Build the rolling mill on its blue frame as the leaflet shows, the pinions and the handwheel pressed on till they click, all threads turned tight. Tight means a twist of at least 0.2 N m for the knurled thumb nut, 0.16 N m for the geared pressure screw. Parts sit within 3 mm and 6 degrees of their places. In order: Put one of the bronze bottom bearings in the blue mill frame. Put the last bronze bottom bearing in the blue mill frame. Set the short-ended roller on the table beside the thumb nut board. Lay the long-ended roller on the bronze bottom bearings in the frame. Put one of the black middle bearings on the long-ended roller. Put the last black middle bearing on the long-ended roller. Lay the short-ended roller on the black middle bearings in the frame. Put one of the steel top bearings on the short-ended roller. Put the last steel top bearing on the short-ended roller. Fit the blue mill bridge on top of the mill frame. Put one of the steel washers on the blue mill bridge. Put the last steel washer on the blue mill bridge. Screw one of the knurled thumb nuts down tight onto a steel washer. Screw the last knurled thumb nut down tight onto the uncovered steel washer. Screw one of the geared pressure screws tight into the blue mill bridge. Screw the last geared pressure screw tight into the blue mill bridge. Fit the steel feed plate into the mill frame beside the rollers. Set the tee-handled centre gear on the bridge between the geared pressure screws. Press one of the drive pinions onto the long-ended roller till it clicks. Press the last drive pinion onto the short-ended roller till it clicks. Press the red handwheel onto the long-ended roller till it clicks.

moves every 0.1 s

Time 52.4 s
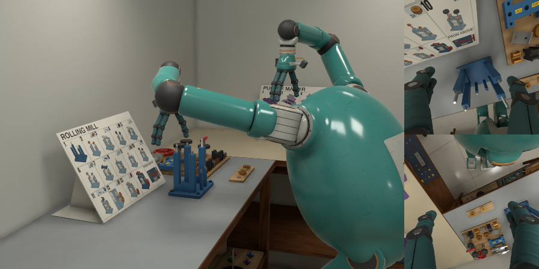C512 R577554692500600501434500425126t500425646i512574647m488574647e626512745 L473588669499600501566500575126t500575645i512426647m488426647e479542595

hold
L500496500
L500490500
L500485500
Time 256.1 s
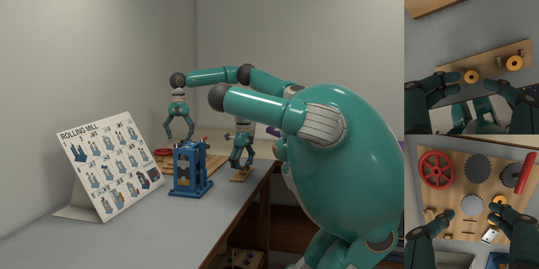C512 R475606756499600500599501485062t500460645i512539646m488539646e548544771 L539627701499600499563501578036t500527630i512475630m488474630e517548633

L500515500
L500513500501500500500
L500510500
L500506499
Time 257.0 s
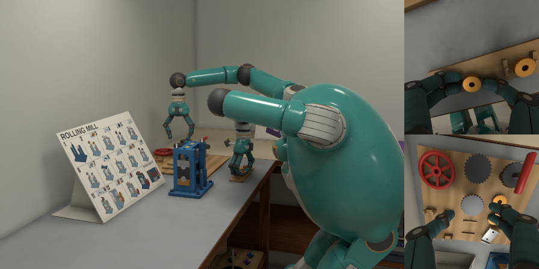C512 R475606756499600500599501485062t500460645i512539646m488539646e548544771 L539633701499600500563500578028t500523630i512478630m488478630e516552633

Lt500500499i500499500m500500499
Lt500499497i500500498m500500498
Lt500495495i500503497m500503497
Lt500491495i500507497m500507497
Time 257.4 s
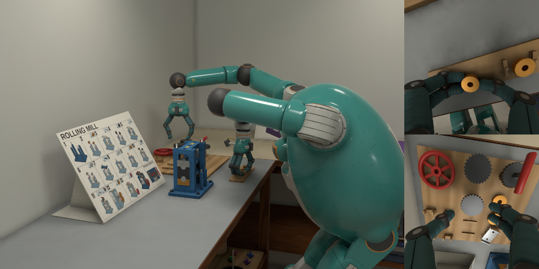C512 R475606756499600500599501485062t500460645i512539646m488539646e548544771 L539633701499600500563500578021t500519628i512481630m488481629e516552633

Lt500492497i500507498m500507498
Li500507498m500507498
hold
Lt500493497i500507497m500507497
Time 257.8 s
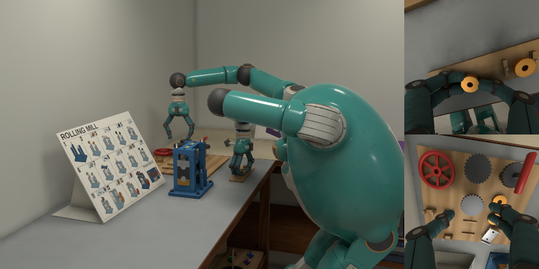C512 R475606756499600500599501485062t500460645i512539646m488539646e548544771 L539633701499600500563500578018t500518628i512482630m488482630e516552633

L500499500t500492497i500508497
L500491500500498500500
L499481500500494500500
L497469499500486500500
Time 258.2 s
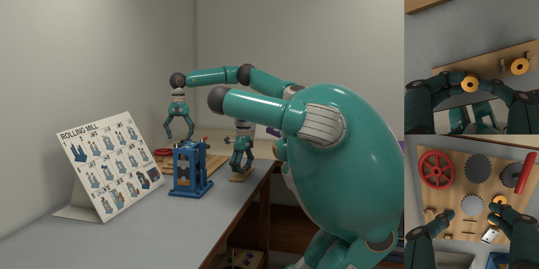C512 R475606756499600500599501485062t500460645i512539646m488539646e548544771 L539629701499600500560500580018t500518629i512482630m488482630e516549632

L495459496500477500500
L489454492499473500500
L484453488499472500500
L480459486500472500500
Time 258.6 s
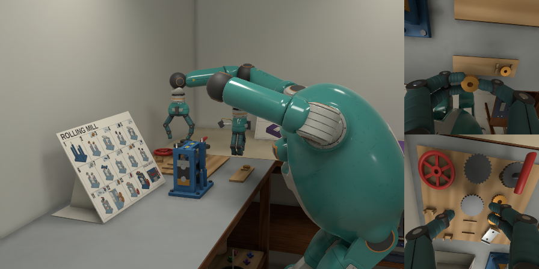C512 R475606756499600500599501485062t500460645i512539646m488539646e548544771 L534609697499600500525500597018t500518629i512482630m488482630e516538626

L478468484500471500500
L478475483500470500500e497480478
L477480482500468500500e498481478
L472482479500467500500
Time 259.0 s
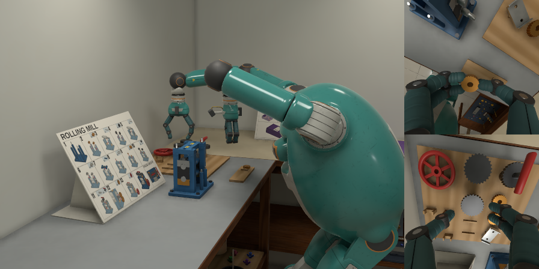C512 R475606756499600500599501485062t500460645i512539646m488539646e548544771 L525597690499600501479499598018t500518629i512482630m488482630e514528616

L467482475499468500500
L462481471499468500500
L460483470500468500500
L459483469500468500500
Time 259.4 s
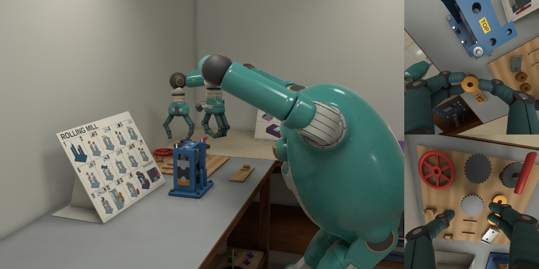C512 R475606756499600500599501485062t500460645i512539646m488539646e548544771 L509589677499600501435499576018t500518629i512482630m488482630e512524603

L459483469500468500500
L460483469500468500500
L461483470499468500500
L464485473499468500500
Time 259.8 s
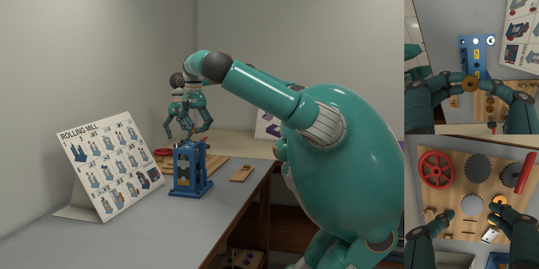C512 R475606756499600500599501485062t500460645i512539646m488539646e548544771 L491582663499600501407499536018t500518629i512482630m488482630e512521591

L469491477500468500500e503493488
L473503480500470501500
L478514483500473501500
L487520489500479500500
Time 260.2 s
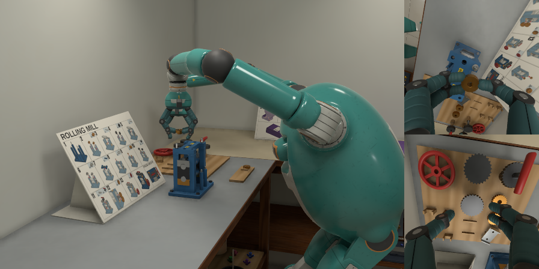C512 R475606756499600500599501485062t500460645i512539646m488539646e548543771 L479582654499600501400499491018t500518629i512482630m488482630e512520586

L495517496500486500500
L499510500
hold
L501500500500500500500
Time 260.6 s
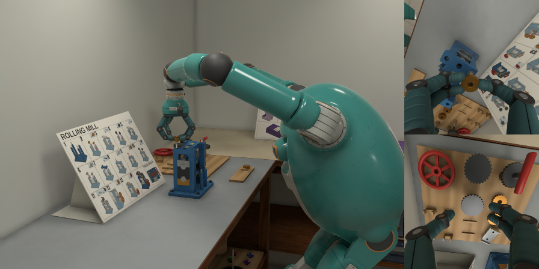C512 R475606756499600500599501485062t500460645i512539646m488539646e548543771 L478587653499600501402499478018t500518629i512482630m488482630e512522586

hold
L500500500
hold
L499502500
L499504499
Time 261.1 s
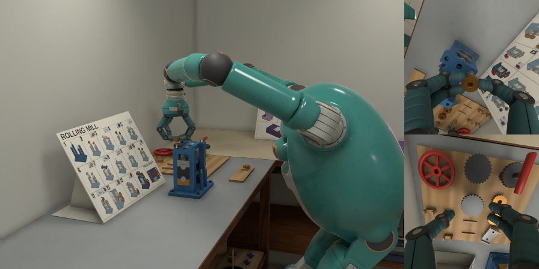C512 R475606756499600500599501485062t500460645i512539646m488539646e548543771 L478587653499600501402499478018t500518629i512482630m488482630e511522586

L500505499
L500505499
L500505500
L500505500
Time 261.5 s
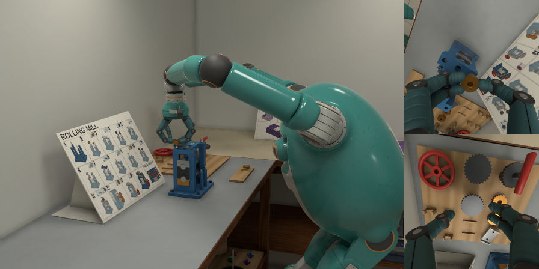C512 R475606756499600500599501485062t500460645i512539646m488539646e548543771 L478590653499600501402499478018t500518629i512482630m488482630e511523586

L500506500
L500505500
L500505500
L500505500
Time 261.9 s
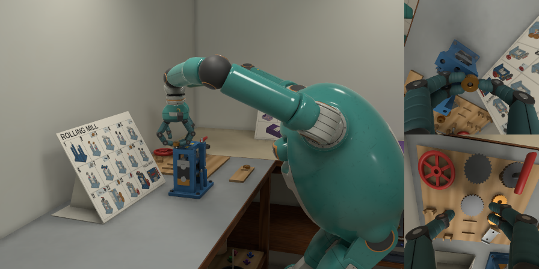C512 R475606756499600500599501485062t500460645i512539646m488539646e548543771 L478592653499600501402499478018t500518629i512482630m488482630e511524586

hold
L500499500
hold
hold
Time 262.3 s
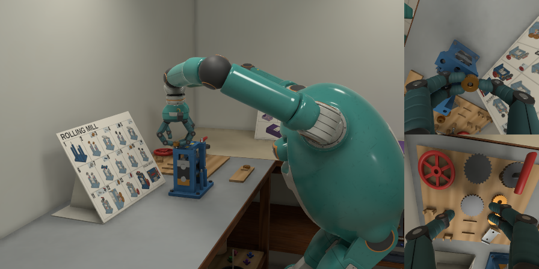C512 R475606756499600500599501485062t500460645i512539646m488539646e548543771 L478592653499600501402499478018t500518629i512482630m488482629e511524586

hold
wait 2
L500500499500524500500
L500500499500547500500
L499500499500555500500
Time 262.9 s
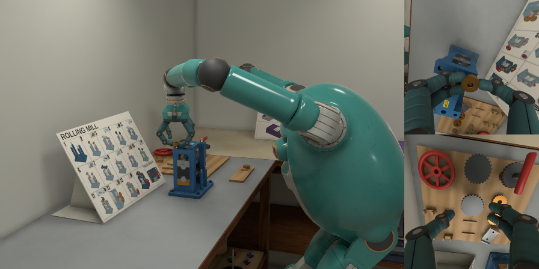C512 R475606756499600500599501485062t500460645i512539646m488539646e548543771 L478592653499600501401499513018t500518629i512483630m488482629e509526585

L499500499500557500500
L499500499500557500500e497507499
L499500498500557500500
L499500498500556500500i500506498m500506498
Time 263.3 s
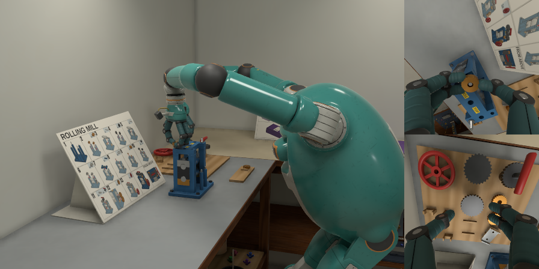C512 R475606756499600500599501485062t500460645i512539646m488539646e548543771 L478592653500600500445500584018t500518629i512483630m488482630e508530585

L499500498501556500500t500492496
L498500498501557500500
L498500498500557501500
L498500498500556501500t500492496i500505498e498506498
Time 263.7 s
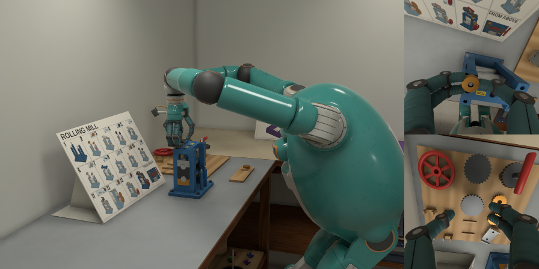C512 R475606756499600500599501485062t500460645i512539646m488539646e548543771 L478592653499600500528500596018t500518629i512483630m488483630e506535584

L497500498500556500500
L497500498500557500500
L497500498501557500500t500492496m500504498
L497500499501556500500i500504498e498506499
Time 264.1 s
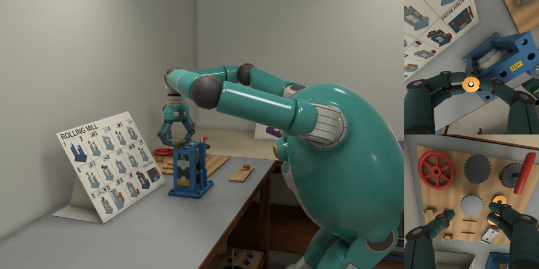C512 R475606756499600500599501485062t500460645i512539646m488539646e548543771 L479592653499600500591500541018t500519630i512483630m488483630e505538583

L497500499500556500500t500492496
L497500499500556500500
L497500499500556500500t500494497i500503499m500503499
L497500500500557500500t500498499i500501500m500501500e499504501
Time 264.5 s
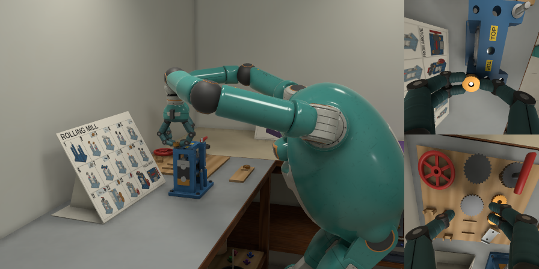C512 R475606756499600500599501485062t500460645i512539646m488539646e548543771 L478592653500600500591500458019t500519630i512483630m488483630e504541583

L497500500500553500500t500501500i500499500m500499500
L497500500501533500500t500502500i500498500m500498500
L498500500500508500500t500503500i500497500m500496500
L499500500500477500500i500497500
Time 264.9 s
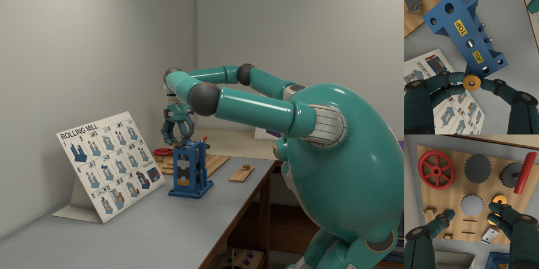C512 R475606756499600500599501485062t500460645i512539646m488539646e548543771 L478592653500600500561500420023t500522630i512481630m488482630e504542583

L500500500500453500500
L500500500500443500500
L500500501500442500500e502491501
L500500501500442500500
